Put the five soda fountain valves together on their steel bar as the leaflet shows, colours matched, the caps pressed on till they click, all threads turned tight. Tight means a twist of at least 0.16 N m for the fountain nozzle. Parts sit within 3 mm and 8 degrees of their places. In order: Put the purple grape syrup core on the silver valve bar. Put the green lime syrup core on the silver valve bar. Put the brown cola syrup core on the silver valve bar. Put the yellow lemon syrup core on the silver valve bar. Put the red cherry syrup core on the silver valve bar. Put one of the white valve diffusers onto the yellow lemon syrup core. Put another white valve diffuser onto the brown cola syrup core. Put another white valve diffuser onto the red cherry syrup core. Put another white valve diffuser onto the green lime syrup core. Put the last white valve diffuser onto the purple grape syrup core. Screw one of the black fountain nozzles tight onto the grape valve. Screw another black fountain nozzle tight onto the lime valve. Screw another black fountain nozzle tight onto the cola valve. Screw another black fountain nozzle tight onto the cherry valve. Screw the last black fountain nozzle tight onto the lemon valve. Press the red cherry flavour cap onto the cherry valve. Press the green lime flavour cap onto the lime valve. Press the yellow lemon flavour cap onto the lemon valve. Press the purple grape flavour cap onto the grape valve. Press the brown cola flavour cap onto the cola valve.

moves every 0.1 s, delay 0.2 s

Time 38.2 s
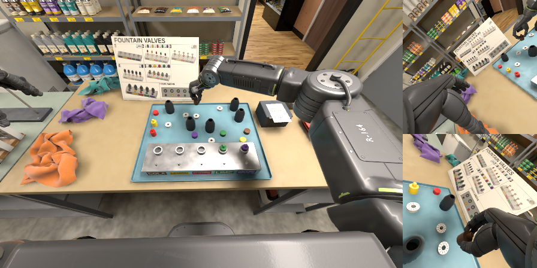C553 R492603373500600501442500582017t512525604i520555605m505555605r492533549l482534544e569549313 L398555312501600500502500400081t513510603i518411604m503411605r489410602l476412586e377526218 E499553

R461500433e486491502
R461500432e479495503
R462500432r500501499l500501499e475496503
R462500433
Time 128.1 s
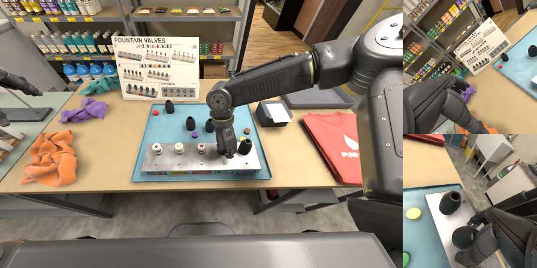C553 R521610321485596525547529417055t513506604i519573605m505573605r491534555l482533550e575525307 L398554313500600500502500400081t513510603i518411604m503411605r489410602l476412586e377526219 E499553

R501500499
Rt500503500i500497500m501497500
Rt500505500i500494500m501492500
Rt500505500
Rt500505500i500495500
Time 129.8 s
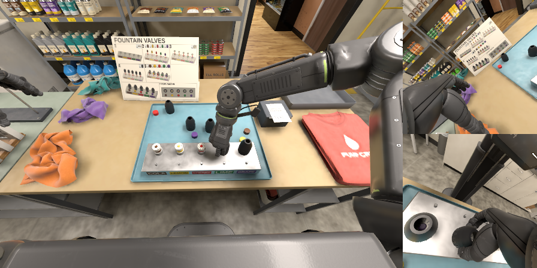C553 R521610321517595524447530421039t512514604i520565605m505566605r492534551l482533546e584527304 L398555313501600500502500400081t513510603i518411604m503411605r489410602l476412586e377526219 E499553

R500500501501565500500e522506490
R500500501501565501500t503519496i498489498m500490498r500501498l500501498e518505491
R501500501501565501500e516505492
R501499501500565500500t503518496m500491498r500501499l500501499
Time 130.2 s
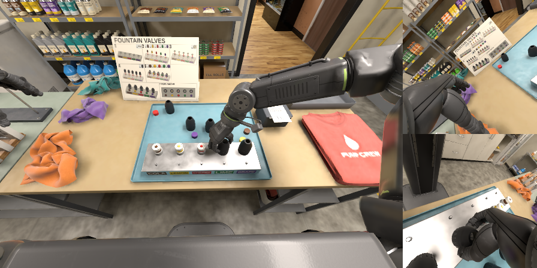C553 R521610321530595505406530483039t512514604i521565605m505565605r492534549l482534544e592528300 L398555312501600500502500400081t513510603i518411604m503411605r489410602l476412586e377526219 E499553

R501499501500565500500i499490499r500501499
R501499500500565499500
R502499500501565499500
R502499500501565499500
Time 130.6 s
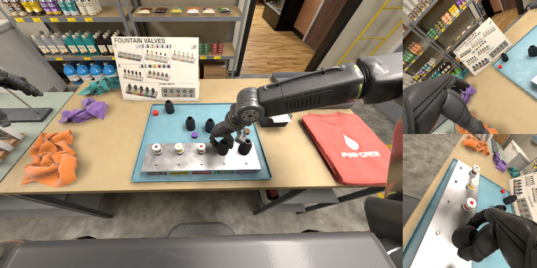C553 R521610321524595482422530556039t512514604i520565605m505565605r492535547l482535543e593527299 L398555312500600500502500400081t513510603i518411604m503411605r489410602l476412586e377526219 E499553

R502500500501565499500
R502500499500566499500e480499511
R502499499500566499500e474493511
R502499498500565499500t505518496i498490498r500501499e471490511
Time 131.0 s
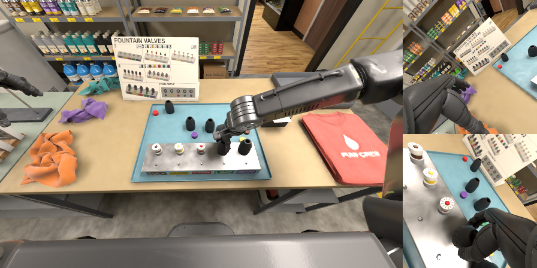C553 R521611321504595470486530594039t512514604i520565605m506565605r492535547l482535543e589527302 L398555312500600500502500400081t513510603i518411604m503411605r489410602l476412586e377526219 E499553

R502499498500562499500e468485509
R502499498500550499500e473486506
R502499498499535499500t508518497e478487503
R503499498499519499500
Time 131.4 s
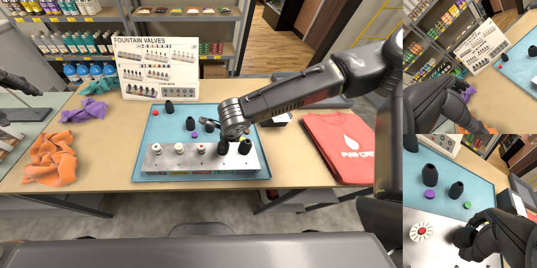C553 R521610321482595476556530577039t510514604i520565605m506566605r492536547l482535543e580523305 L398555313500600500502500400081t513510603i518411604m503411605r489410602l476412586e377526219 E499553

R503499497499509499500t508518496m498488497
hold
hold
hold
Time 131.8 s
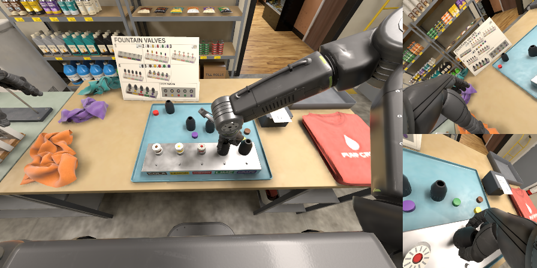C553 R521610321477596481572529562038t511515604i520564605m506567605r492536547l482535543e577521305 L398555312500600500502500400081t513510603i518411604m503411605r489410602l476412586e377526218 E499553

R502499498499509500500t507520496i498490499e494497500
R502499497499517500500e487491500
R502499497499518500500i498490498
R502499497499514500500t509518496i497491498m499489498
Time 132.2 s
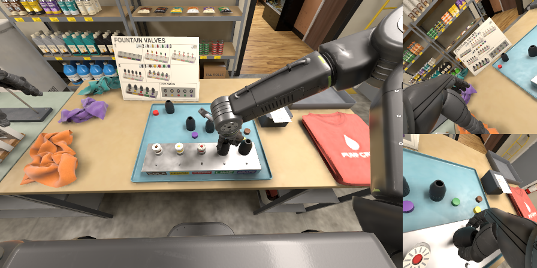C553 R521610321476596482576530558038t511515604i521564605m506567605r492536547l482535543e575519305 L398554312500600500502500400081t513510603i518411604m503411605r489410602l476412586e377526218 E499553

R502500497499508500500t511516497i497492498m499490498
Ri497493499
Rt512515497m499489498
Rt511516497i497492499
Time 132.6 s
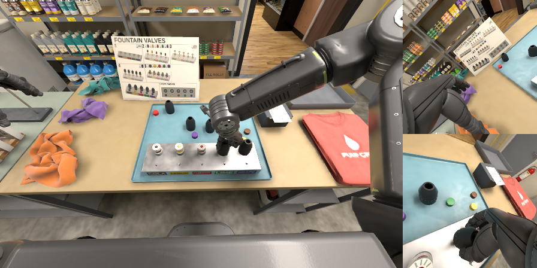C553 R521610321474596486583530547039t510515604i521564605m506567605r492536547l482535543e573519305 L399555312500600500502500400081t513510603i518411604m503411605r489410602l476412586e377526218 E499553

Rt511517497i496491499
Rt509513498i498493499m499491499
Rt503505500i499497500m500497500
Rt499500500i501500500m500501500
Rt499499500i500501500m500502500
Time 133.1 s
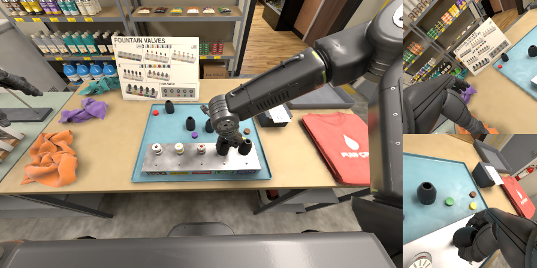C553 R521610321474596486584529546040t512514605i521565605m505566605r492536547l482535543e573519305 L398555312500600500502500400081t513510603i518411604m503411605r489410602l476412586e377526219 E499553

R501499499t500499500i500501500m500503500
R501494499500501500500t500498500i500502500m500503500
R501487499500500500500t501493500i500505500m500506500r500499501l500500501e501490495
R500474502500496500500t501489500i499510500m500510500l500500502e501480489
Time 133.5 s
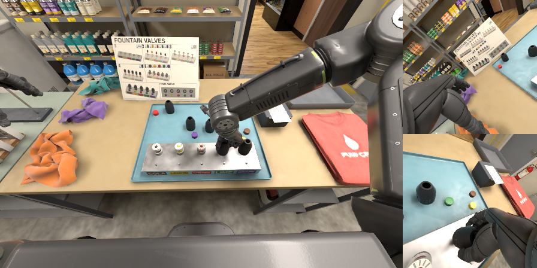C553 R521610321474595486584530546044t511512605i521567606m506569605r492536547l482535543e574519305 L398555313501600500502500400081t513510603i518411604m503411605r489410602l476412586e377526219 E499553

R498464508500490499500i499509500r500500504l501498504e499471484
R493466522501473498500t501494500m500503500r500499504l500499503e499477487
R488475536503456498500t501498500r500499506l501499504
R486487545504443498500l500499503
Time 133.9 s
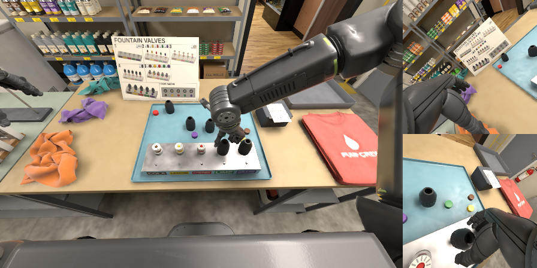C553 R521603322475596485582529549062t511503605i521576606m506578605r492535548l482534545e574513302 L398555313500600500502500400081t513510603i518411604m503411605r489410602l476412586e377526219 E499553

R486495548505439498500r500500503
R486499548506438498500r500500502l500500501
R485501547506440499500
R487509543506445501500e507527511
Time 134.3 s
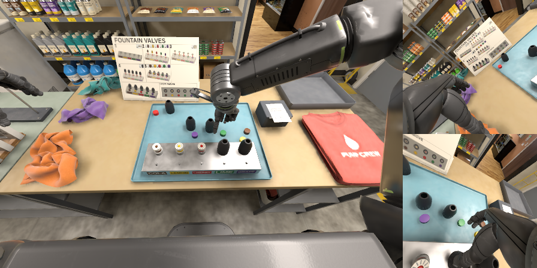C553 R516596338492597476531525592065t512500605i520578606m506578605r492534555l482533549e576514302 L398555313500600500502500400081t513510603i518411604m503411605r489410602l476412586e377526219 E499553

R489519537505453502500l500500501
R493525524504468502500
R497526512503483501500
R500519504
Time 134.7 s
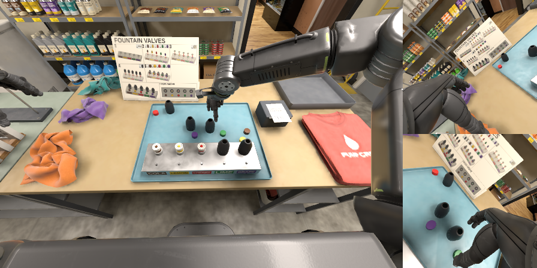C553 R512599352506598480475521594065t512500605i520578606m506578605r492534556l482533550e577522305 L398555312500600500502500400081t513510603i518411604m503411605r489410602l476412586e377526219 E499553

R501512500501498501500
hold
hold
hold
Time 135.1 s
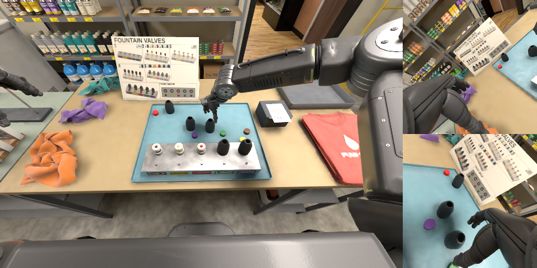C553 R511607355508598483460518590065t512500605i520578606m506578605r492534556l482533550e577528307 L398555312500600500502500400081t513510603i518411604m503411605r489410602l476412586e377526218 E499553

hold
R500511500t500504500i500496500m500495500
R500522500
R500532500t500504500i500496500m500495500e497524507
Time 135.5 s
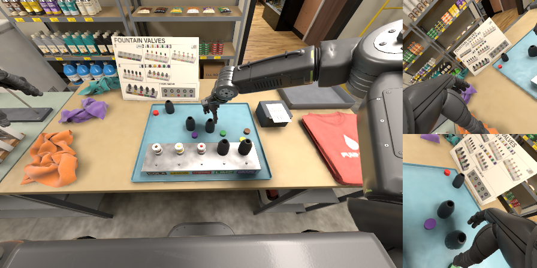C553 R511608355507598483460518590063t512501605i520577606m506577605r492534556l482533550e577528308 L398555312500600500502500400081t513510603i518411604m503411605r489410602l476412586e377526219 E499553

R501533499t500504500i500497500e498527507
R501526499t500504500i499498500m500497500l501500499
R501517499t500501500i500499500m500499500l501500500
Rt500504500i500498500m500498500
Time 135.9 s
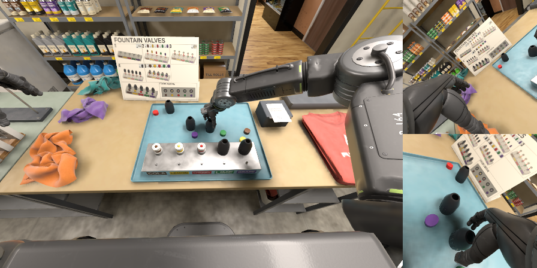C553 R511619355507598483460518590053t513507605i520573606m506572605r492534556l482533550e576536310 L398554312500600500502500400081t513510603i518411604m503411605r489410602l476412586e377526218 E499553

Rt500500499i500499500m500501500
R501500499t500499500
Rt500498500
hold
Rt500503500i500498500m500497500
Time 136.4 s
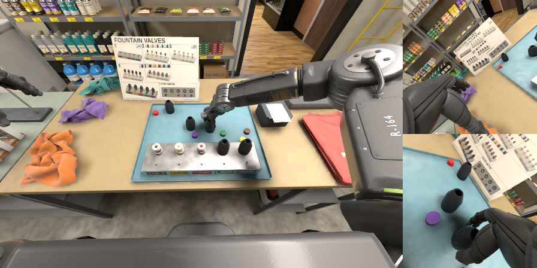C553 R511621356507598483460518590052t512507604i520571606m506572605r492534556l483533550e576538310 L398555312500600500502500400081t513510603i518411604m503411605r489410602l476412586e377526219 E499553

Rt500505500i500496500m500495500
Rt500505500i500496500m500495500
Rt500505500i500496500m500495500
Rt500504500i500495500m500495500
Rt500501500i500499500m500499500
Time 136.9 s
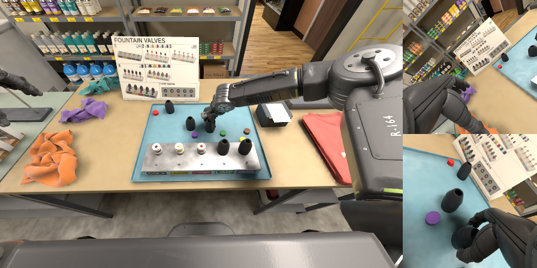C553 R511621355507598483460518590043t513511605i520568606m506567606r492534556l483533550e576538310 L398555312500600500502500400081t513510603i518411604m503411605r489410602l476412586e377526219 E499553

R501499499t500505499i500498499m500498499r500500499l500500499
R501495499t501511498i500496499m500495498r500500497l500500498
R501488499t501515498i499493499m500493498
R501476499l500500498
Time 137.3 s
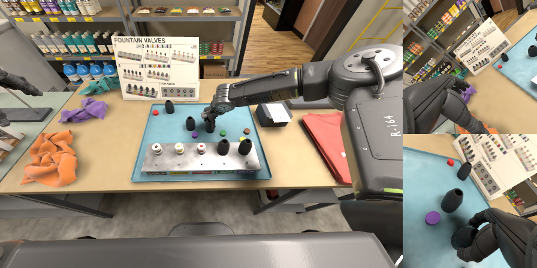C553 R511620355507598483460518590039t513514604i520565605m506565605r492534554l482533549e576538310 L398555312500600500502500400081t513510603i518411604m503411605r489410602l476412586e377526219 E499553

R500463498500499500500t501514498i499492499m499491498r500500498l500500498
R494450494500493500500r500500498
R486444489500485500500r500500498l501500498e502474492
R472453479500470500500t500515497r500500498e496481496
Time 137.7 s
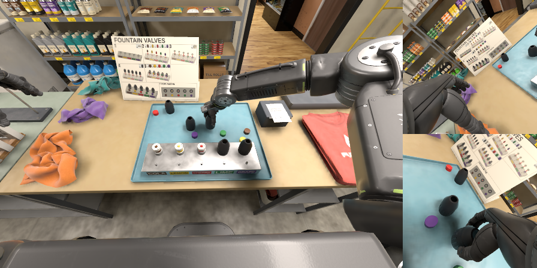C553 R511612355507598484459518590038t513514604i520564605m505565605r492534552l482533547e578534309 L398555312500600500502500400081t513510603i518411604m503411605r489410602l476412586e377526218 E499553

R460467470500457500500
R452483464500448500500r500500498l500500498
R449493462500445500500
R449498461499444500500
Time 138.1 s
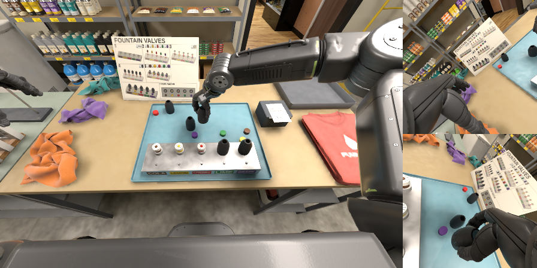C553 R498596347515598489424518562037t513514604i520564605m505565605r492534550l483533545e576528308 L398555313500600500502500400081t513510603i518411604m503411605r489410602l476412586e377526219 E499553

R449499461499444501500r499501499l500501499e462524514
R449500461499444501500e456524512
R449500461499445501500e451524509
R453501463499449501500e448523506
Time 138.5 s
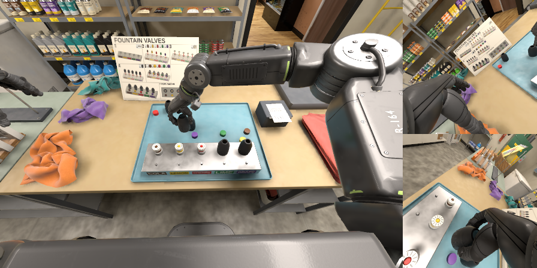C553 R480595334519598500402519500037t512514604i520564605m505565605r492534548l482534543e564536313 L398555312500600500502500400081t513510603i518411604m503411605r489410602l476412586e377526219 E499553

R458501467500454501500r500501499l500501499e450519502
R467502473500463501500
R476503480500473501500
R486503488500483501500
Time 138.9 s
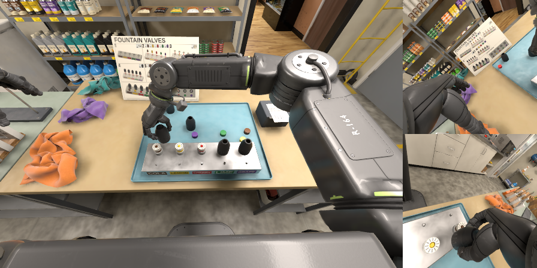C553 R464596322516598510418518446037t512514604i520564605m505565605r492535547l482535543e547543314 L399555312500600500502500400081t513510603i518411604m503411605r489410602l476412586e377526219 E499553

R494502493500491501500
R498501497
R500500498
hold
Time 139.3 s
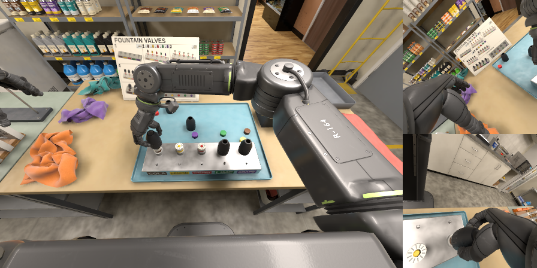C553 R460597320513598512427518434037t512514604i520564605m505565605r492535547l482535542e541545314 L399555312500600500502500400081t513510603i518411604m503411605r489410602l476412586e377526219 E499553

R501499499500500500500
hold
R502500499
R502503498t500513497m501492498r500501500
R502507498499500500500t500513498i499493499
R502513498
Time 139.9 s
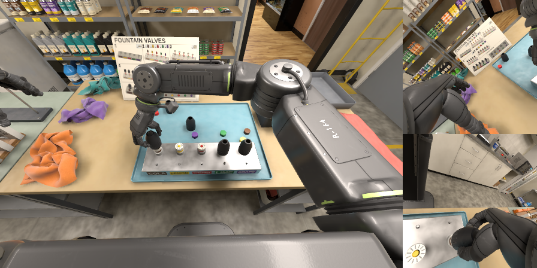C553 R460597320513598512428518433037t512514604i520564605m505565605r492535547l482535542e541545314 L399555312500600500502500400081t513510603i518411604m503411605r489410602l476412586e377526219 E499553

R501517499i499494499m500493498
R501520499t501513498m500493499
R501521499500500501500
R501519499
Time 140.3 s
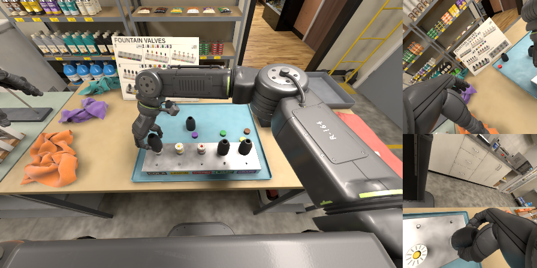C553 R460602319513599511428517433038t512514604i520564605m506564605r492536547l482535542e541549314 L399555312500600500502500400081t513510603i518411604m503411605r489410602l476412586e377526219 E499553

R501514499e498516500
R501509500 Le500500501
R501504499500503500500
R501501499500520500500
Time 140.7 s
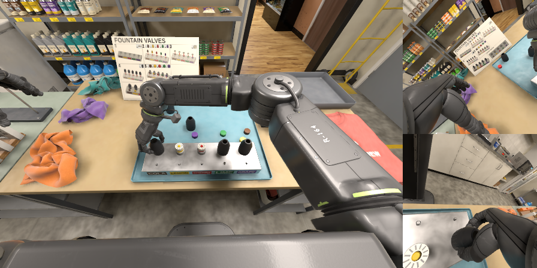C553 R460608319512599511428516433038t512514604i520564605m506565606r492536547l482535542e541552314 L399554312500600500502500400081t513510603i518411604m503411605r489410602l476412586e377526219 E499553

R501501500501540500500
R501501500500555500500
R501501500500560500500
R501501500500561501500t503512498m499493498e506467499
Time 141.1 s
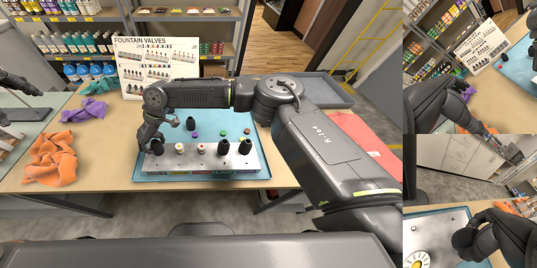C553 R460609320516599507411517457038t511514604i520564605m506565605r492536547l482535542e546550315 L399555312501600500502500400081t513510603i518411604m503411605r489410602l476412586e377526219 E499553

R501501500500561501500
R502501500500560501500e488468495
R502501500500560500500
R502501499500561500500e484507499
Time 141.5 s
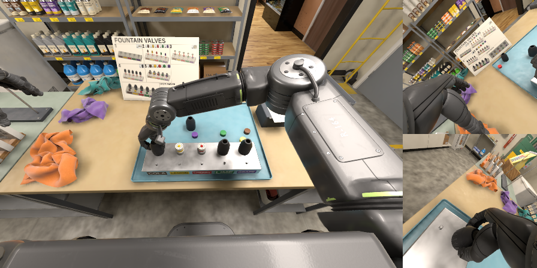C553 R460609320517599497403517520038t512514604i520564605m505565605r492536547l482535542e547542314 L399555313501600500502500400081t513510603i518411604m503411605r489410602l476412586e377526219 E499553

R501501499500561500500e485534502
R502500500500562501500e481540501
R502501500501561500500e469511495
R502501499501561499500e458479488
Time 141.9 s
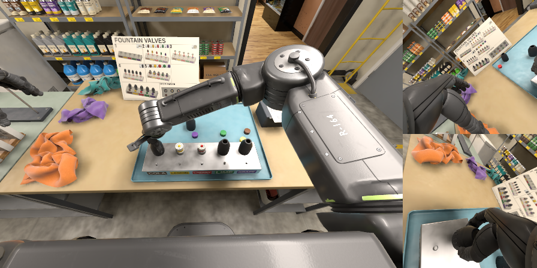C553 R460609320508598485449517584038t512514604i520564605m505565605r492536547l482535542e542545314 L399555313500600500502500400081t513510603i518411604m503411605r489410602l476412586e377526219 E499553

R502500498501558499500e454460482
R502500499501541500500e467469485
R502500499501521500500
hold
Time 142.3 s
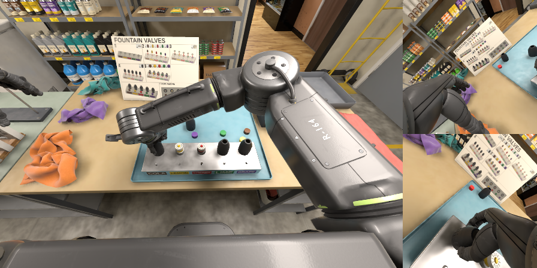C553 R460609320496599483517517597038t512514604i520564605m505565605r492536547l482535542e528536309 L399555312500600500502500400081t513510603i518411604m503411605r489410602l476412586e377526219 E499553

hold
hold
Rt501509499i500495500m500495499
Rt500503500i500498500m500498500
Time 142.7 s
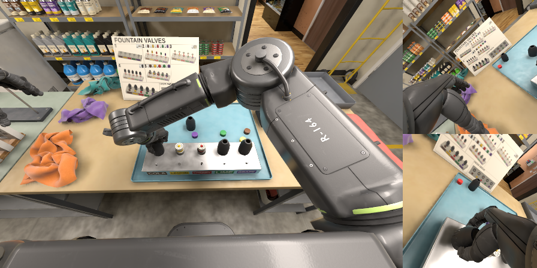C553 R460609320495599485527516595038t513514604i520564605m505565605r492536547l482535542e527535309 L399555313500600500502500400081t513510603i518411604m503411605r489410602l476412586e377526219 E499553

Rt500499500i500501500m500501500
R501500498499496500500t500499500i500501500m500501500
R500500498495477500500t500498500i500502500m500502500e517517509
R500499499492455499500t500498500i500502500m500502500e533531515
R500499500490439499500t500494500i500505500m500505500r500499501l500499501e538539515
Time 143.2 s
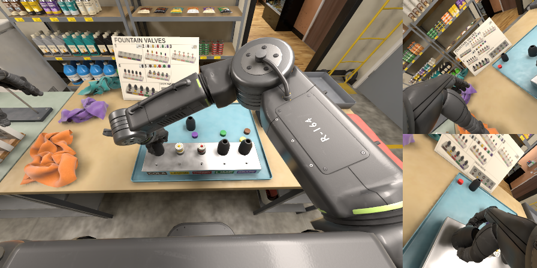C553 R460610320496598482520518596042t513512604i520567605m505567605r492536547l482535542e529536309 L399555313501600500502500400081t513510603i518411604m503411605r489410602l476412586e377526219 E499553

R500499501491433498500t500494500i500506500m500506500r500500503l501498502 Le500500500
R499499500494432498500r500499504l500499503e524528507
R498498498497432499500i500502500m500502500r500499502l500499503
R499500497499432500500r500498503l500499505
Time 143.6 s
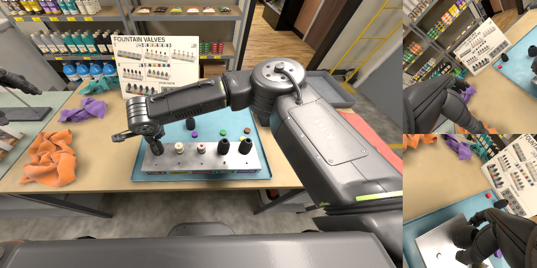C553 R460609320517596476448529580054t513506604i520573605m505573605r492535550l482533544e540546313 L399554312500600500502500400081t513510603i518411604m503411605r489410602l476412586e377526218 E499553

R500499498500431501500m500499500r500499503
R501499497500431501500r500499503
R501499497500431501500
R501499497500432501500r500500502l500500501
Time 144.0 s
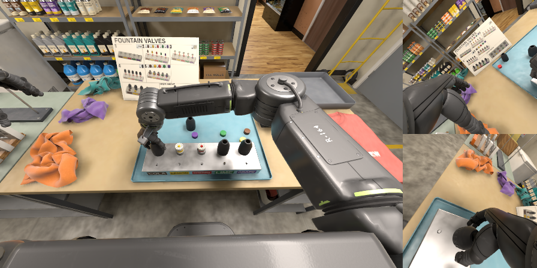C553 R460610319530595496406531515055t513506604i520573605m505573605r492534554l482532549e543554314 L399555312500600500502500400081t513510603i518411604m503411605r489410602l476412586e377526219 E499553

R501500497500435501500e482501497
R501499498500455501500
R501499498500477500500
hold
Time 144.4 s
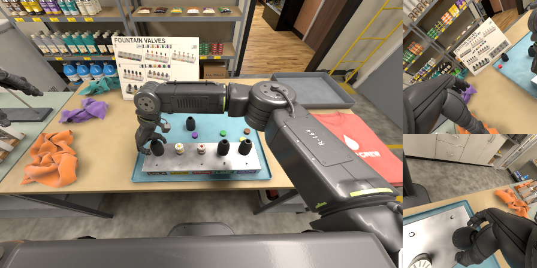C553 R460609319524596517421530446055t513506604i520573605m505573605r492534555l482532550e539555313 L399555312500600500502500400081t513510603i518411604m503411605r489410602l476412586e377526219 E499553

hold
hold
Rt500504500i500497500m500497500
Rt500506500i500492500m500492500
Ri500490500m500495500
